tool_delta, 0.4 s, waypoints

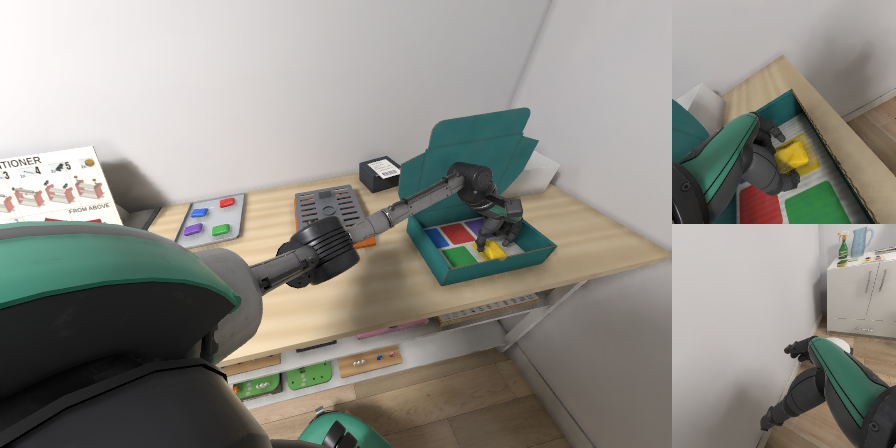R 503 373 -100, 71 64 28, 36 1 -93, 96, tips 15 -12 123, 21 106 124, 4 106 125, -13 107 122, -28 104 102. L 359 445 380, 3 99 -15, -98 0 -19, 34, tips 14 -13 124, 15 -81 126, 7 -44 74, -10 -40 66, -22 -39 59. Base. Head 38 36. Camera 473, -6 67 74, 100 8 0

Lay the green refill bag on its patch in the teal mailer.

R500500500 L506528444503501492501t500500500i500500500m500500500r500500500l500500500 B500500500 E499500
